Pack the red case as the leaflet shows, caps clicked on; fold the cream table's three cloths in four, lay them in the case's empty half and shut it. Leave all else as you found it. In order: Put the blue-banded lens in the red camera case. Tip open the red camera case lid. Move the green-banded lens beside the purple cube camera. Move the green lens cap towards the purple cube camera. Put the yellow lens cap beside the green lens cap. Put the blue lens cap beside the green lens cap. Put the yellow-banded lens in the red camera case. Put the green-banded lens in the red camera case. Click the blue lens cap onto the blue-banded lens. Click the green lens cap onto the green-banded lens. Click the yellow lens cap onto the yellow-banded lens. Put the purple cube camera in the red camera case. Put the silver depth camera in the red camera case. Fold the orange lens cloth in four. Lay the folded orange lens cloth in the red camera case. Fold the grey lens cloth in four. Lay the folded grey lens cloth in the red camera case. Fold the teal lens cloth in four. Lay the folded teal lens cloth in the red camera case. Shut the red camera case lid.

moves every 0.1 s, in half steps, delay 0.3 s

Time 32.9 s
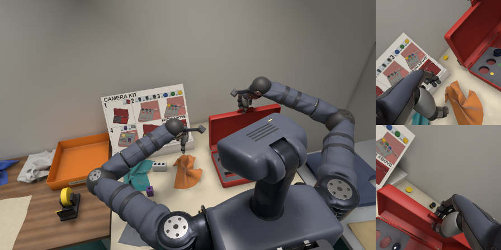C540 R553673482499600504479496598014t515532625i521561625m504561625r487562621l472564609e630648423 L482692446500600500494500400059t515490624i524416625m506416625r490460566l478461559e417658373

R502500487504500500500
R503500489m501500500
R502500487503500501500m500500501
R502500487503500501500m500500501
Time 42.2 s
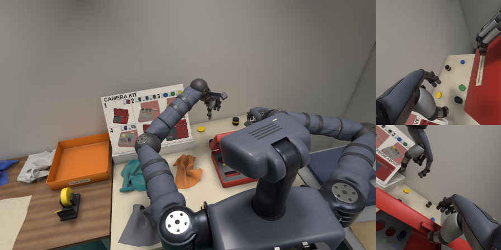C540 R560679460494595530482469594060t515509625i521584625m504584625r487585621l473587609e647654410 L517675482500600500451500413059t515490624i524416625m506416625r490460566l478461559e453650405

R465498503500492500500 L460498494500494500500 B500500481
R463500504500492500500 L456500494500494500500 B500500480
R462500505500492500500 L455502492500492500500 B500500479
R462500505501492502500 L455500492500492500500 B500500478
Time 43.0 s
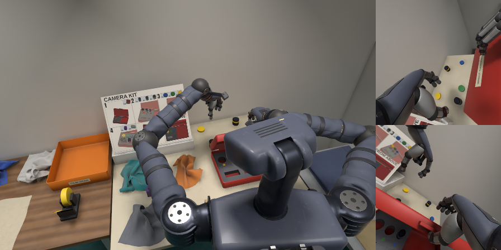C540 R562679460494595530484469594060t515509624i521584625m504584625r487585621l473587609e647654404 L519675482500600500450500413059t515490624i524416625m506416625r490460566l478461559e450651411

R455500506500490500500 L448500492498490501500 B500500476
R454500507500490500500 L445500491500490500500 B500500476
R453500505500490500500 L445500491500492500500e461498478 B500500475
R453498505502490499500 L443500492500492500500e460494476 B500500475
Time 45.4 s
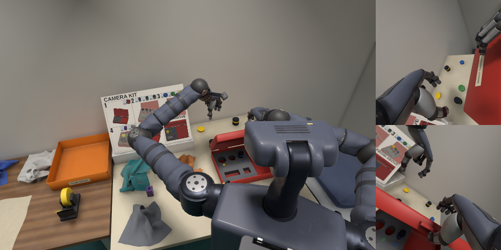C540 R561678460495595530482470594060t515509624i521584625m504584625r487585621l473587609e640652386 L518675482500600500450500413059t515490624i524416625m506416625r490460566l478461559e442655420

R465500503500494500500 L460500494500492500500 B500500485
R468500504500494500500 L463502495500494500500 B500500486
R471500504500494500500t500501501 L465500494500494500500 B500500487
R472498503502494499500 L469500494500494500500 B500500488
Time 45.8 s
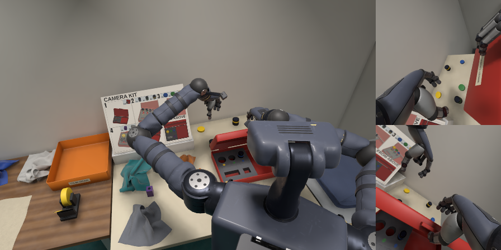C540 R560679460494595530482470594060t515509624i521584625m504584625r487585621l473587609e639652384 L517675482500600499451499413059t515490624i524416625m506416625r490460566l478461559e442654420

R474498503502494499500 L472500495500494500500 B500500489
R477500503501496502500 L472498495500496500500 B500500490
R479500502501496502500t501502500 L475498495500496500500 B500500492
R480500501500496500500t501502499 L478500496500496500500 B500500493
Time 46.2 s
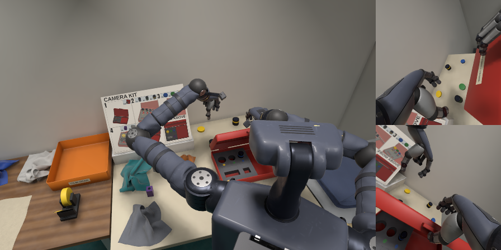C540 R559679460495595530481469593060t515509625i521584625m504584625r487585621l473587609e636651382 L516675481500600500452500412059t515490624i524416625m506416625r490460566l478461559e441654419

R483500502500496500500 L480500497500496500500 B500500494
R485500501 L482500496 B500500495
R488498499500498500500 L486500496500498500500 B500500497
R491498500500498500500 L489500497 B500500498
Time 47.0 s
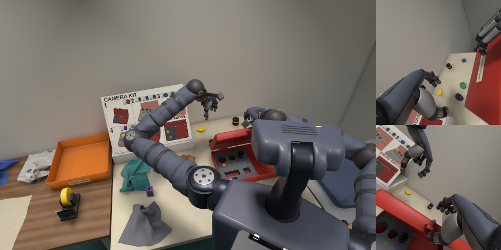C540 R557679460494595530480469593059t515510624i521584625m504584625r487585621l473587609e634651382 L513675481500600500453500412059t515490624i524416625m506416625r490460566l478461559e439654417

hold
hold
R502502495 L501506502500502500500
R505506488t500500501 L502516504500504500500
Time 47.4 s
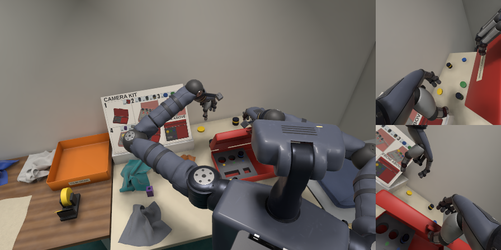C540 R556679460493595530479469593059t515510624i521584625m504584625r487585621l473587609e634651382 L512675481500600500453500412059t515490624i524416625m506416625r490460566l478461559e439654416

R508508485500502500500 L502524508500504500500
R508510482 L503526510500506500500
R508512482t500501500 L503528510500506500500
R507512483 L505528509500506500500
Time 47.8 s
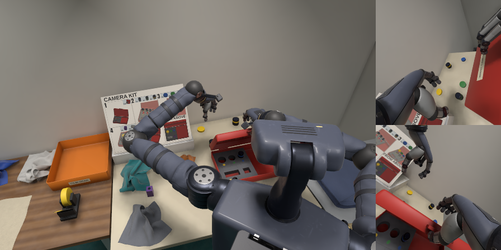C540 R557680458493595530480469593060t515509625i521584625m504584625r487585621l473587609e635652381 L513678482500600500452500413059t515490624i524416625m506416625r490460566l478461559e439655416

R504512482t500501499 L505528509500506500500
R504514482501500502500 L503530510500506500500
R504514482 L503530510500506500500
R504514482502500499500 L505528509502506499500
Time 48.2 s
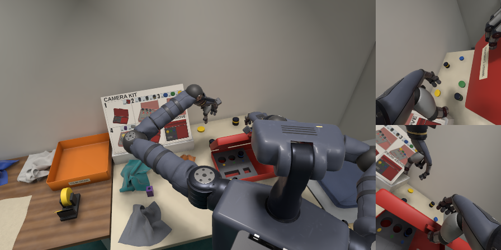C540 R558682454493595530480469593059t515509625i521584625m504584625r487585621l473587609e638653380 L514684484500600500447500415059t515490624i524416625m506416625r490460566l478461559e439656416

R504514482t499501500 L505528509502506499500
R504516482 L503528510501506502500
R504516482 L503528510501506502500
R505516484 L503528510500506500500i500501500m500501500
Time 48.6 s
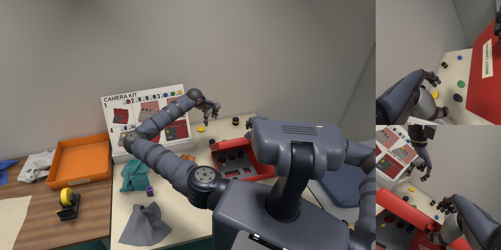C540 R559685451493595532480468592060t515509624i521584625m504584625r487585621l473587609e640655379 L514690485500600500444500417059t515490624i524416625m506416625r490460566l478461559e439656416

R503516485 L502528508500506500500
R503516485 L504530507500506500500t500499500
R503516485501500502500 L504530507
R504518486 L503530505500502500500
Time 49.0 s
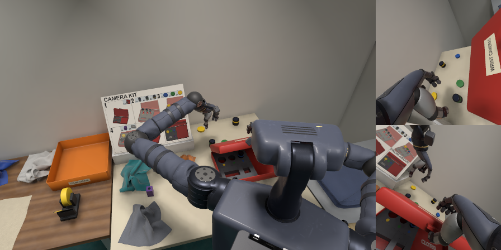C540 R559689447493595532480468593060t515509624i521584625m504584625r487585621l473587609e642657377 L515697488500600500440500420058t515490624i524417625m506417625r490460566l478461559e440658417

R504518486 L501530502
R504518486 L501530502
R501518486 L501530502
R502518487502500499500 L501530502
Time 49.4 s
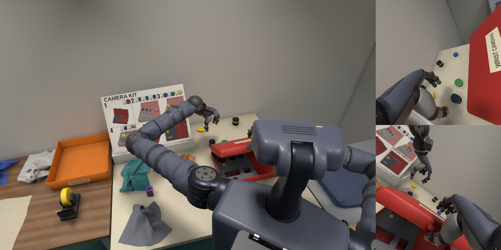C540 R560693444493594532481467592060t515509624i521584625m504584625r487585621l473587609e644660376 L515703489499600500438499421057t515489624i524417625m506417625r490460566l478461559e440659418

R502520487 L501532502
R502520487 L501532502t500499500i500501500
R503520489t501502501 L502530504m500501500
R503520489 L502530504
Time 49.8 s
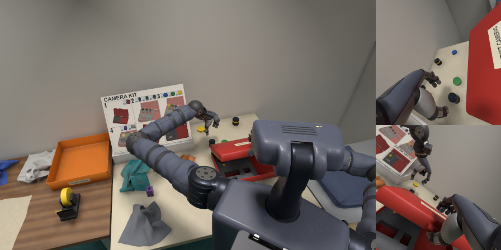C540 R561697441493594533480466592060t515509624i521584625m504584625r487585621l473587609e646663375 L516710489500600500438500421057t515489624i524417625m506417625r490460566l478461559e440660418

R503520489 L501530502
R502520492 L501530502t500499500i500501500
R501516493t500504500 L501524502
R500510496 L501514502
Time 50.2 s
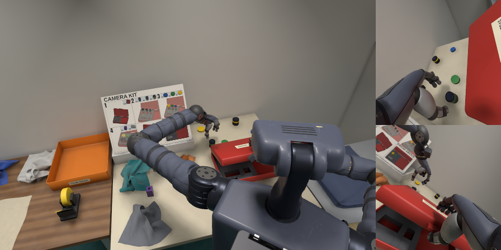C540 R561701438493594533480466592061t515508625i521584625m504584625r487585621l473587609e647665374 L516717490500600500438500421056t515489624i524418625m506418625r490460566l478461559e441661419

Rt500505499 L498506501
L500502500
hold
L500500500
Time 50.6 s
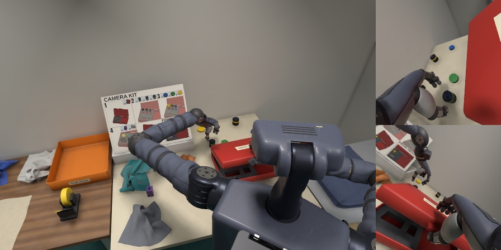C540 R561704437493594533480466592061t515508625i521584625m504584625r487585621l473587609e647667373 L516720490500600500438500421055t515488624i524418625m506418625r490460566l478461559e441662419

L500502500t500499500
L500510500t500499500m500501500
R500500500 L502518499m501500500
L502528499t500495500i500503500m500502500
L502534499t500499500i500502500m500502500
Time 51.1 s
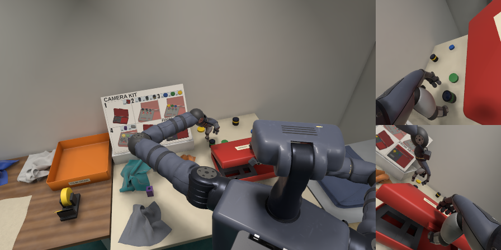C540 R561704437493594533480466592059t515509624i521584625m504584625r487585621l473587609e647667373 L516721490500600500438500421054t515488624i524418625m506418625r490460566l478461559e441662419

L502536499t500495500i500503500m500503500
Rt500503501 L500536500t500501500i500501500m500501500
L500528500
L500518500i500499500
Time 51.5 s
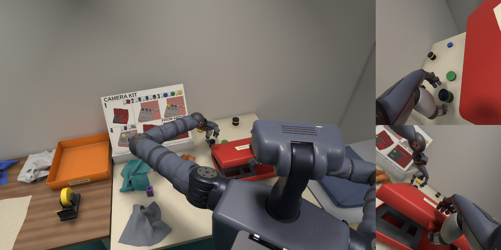C540 R561704437493594533480466592059t515510624i521584625m504584625r487585621l473587609e647667373 L516728490500600500438500421049t515485624i524421625m506420625r490460566l478461559e442664420

hold
L500502500
hold
hold
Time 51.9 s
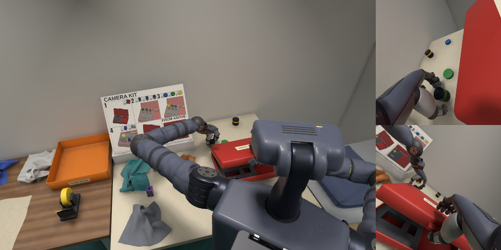C540 R561704437493594533480466592060t515509625i521584625m504584625r487585621l473587609e647667373 L516732490500600500438500421050t515485624i524421625m506420625r490460566l478461559e443665420

Lt500495500i500505500m500505500
Rt501504499
Lt500495500i500505500m500505500
Lt500496500i500505500m500505500
Lt500496500i500505500m500505500
Lt500496500i500505500m500505500
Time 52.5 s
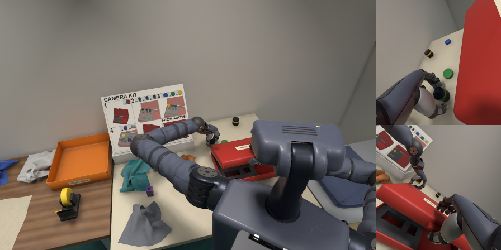C540 R562704437493594533480466592059t515510624i521584625m504584625r487585621l473587609e647667373 L516732490500600500438500421041t515481624i524425625m506425625r490460566l478461559e443665420

Lt500496500i500505500m500505500
Rt500502500 Lt500496500i500505500m500505500
Lt500496500i500505500m500505500
Rt500502501 Lt500498500i500501500m500501500
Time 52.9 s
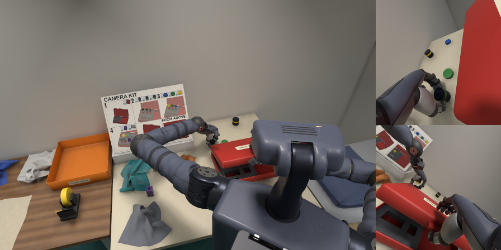C540 R562704437493594533480466592059t515510624i521584625m504584625r487585621l473587609e647667373 L516732490500600500438500421031t515477624i524431625m506431625r490460566l478461559e443665420

Lt501492498i499502499m500503498r500500499l500500499
Lt501486496i499504498m500505497r500500497l501500497
Lt501485496i499506498m500506497
Li499508499m500507498r500500497
L500500500m500508498r500500497l500500498
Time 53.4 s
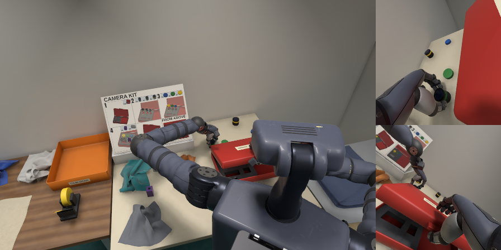C540 R562704437493594533480466592060t515509625i521584625m504584625r487585621l473587609e647667373 L516732490500600500438500421028t515475624i524433625m506432625r490460565l479460558e443665420

Li499508498l500500498
Lr500500497l500499498
hold
Rt500504499 Lt501486497r500499497l500499498
L500490500
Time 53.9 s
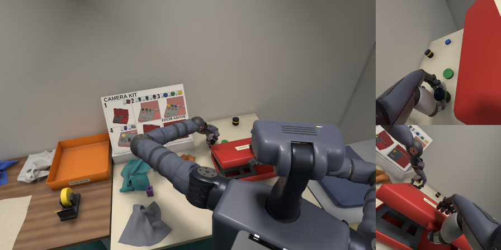C540 R562704437493594533480466592060t515509625i521584625m504584625r487585621l473587609e647667373 L516732490500600500438500421027t515475624i524434625m507433625r490460561l479460555e443665420

L497472499
L495448496i499506499r499499498l500499498
L492432493
L482434483500502500500
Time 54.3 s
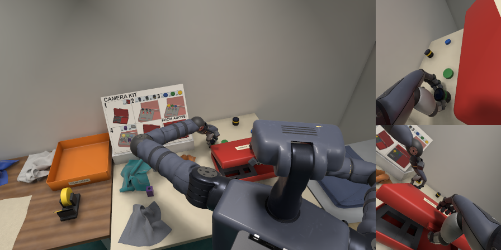C540 R561704437493594533480466592059t515510624i521584625m504584625r487585621l473587609e647667373 L516731490500600500438500421027t515475624i524434625m507433625r490459558l479459553e442664420

L465450469500508500500i499507498r500498499
Rt500503501 L454470457500512500500
L446486450499512498500
L443496449499512498500
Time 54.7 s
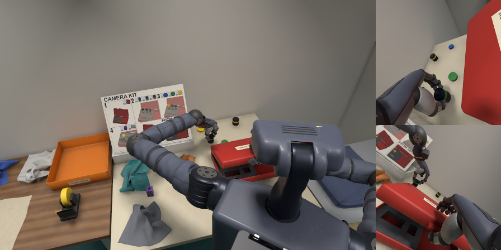C540 R562704437493594533480466592059t515510624i521584625m504584625r487585621l473587609e647667373 L513718487500600500437500422027t515475624i524433626m507433625r490458556l478458551e437660414

L442500447500512500500e463476440
L442502447498514501500e468480436
L443500449498514501500
L441502450498516501500
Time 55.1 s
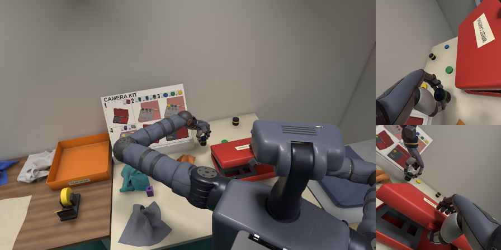C540 R561704437493594533480466592060t515509625i521584625m504584625r487585621l473587609e647667373 L501715477500600501430500428027t515475624i524434625m507433625r490457556l478458551e429653401

L443502449499518498500
L443502449499518498500
L441500450500518500500
Rt501503499 L440502448498518501500e487498437
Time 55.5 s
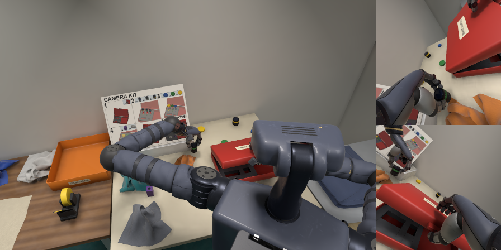C540 R561704437493594533480466592060t515509625i521584625m504584625r487585621l473587609e647667373 L489715465500600500423500436027t515475624i524434625m507433625r490457556l478458551e423649387

L440502448498518501500
L441502450500518500500
L441502450500520500500
L441502450498520501500
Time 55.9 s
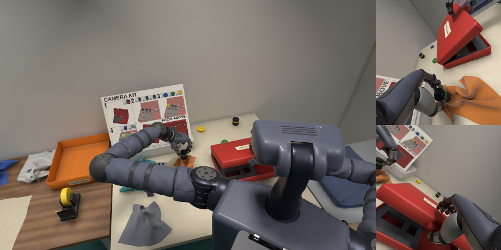C540 R562704437493594533480466592060t515509625i521584625m504584625r487585621l473587609e647667373 L478716455500600500416500446027t515475624i524434625m507433625r490457556l478458551e421647377

L441502450498518501500
L441506450500518500500
Rt500502501 L444514451500520500500
L457532462498516501500
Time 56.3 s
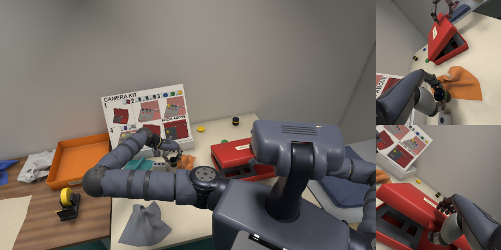C540 R562704437493594533480466592059t515510624i521584625m504584625r487585621l473587609e647667373 L463716443500600500408500460027t515475624i524434625m507433625r490457556l478458551e420648362

L475556479
L489562492
L496548497
L500530500
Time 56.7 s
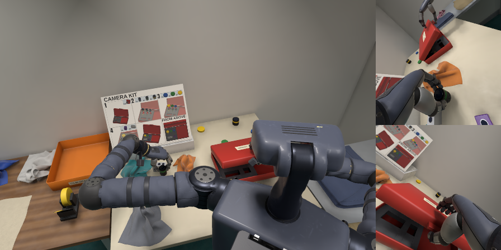C540 R561704437493594533480466592060t515509625i521584625m504584625r487585621l473587609e647667373 L453721434500600500404500471027t515475624i524434625m507433625r490457556l478458551e420651356

L500516500
L500510500
L500508500
hold
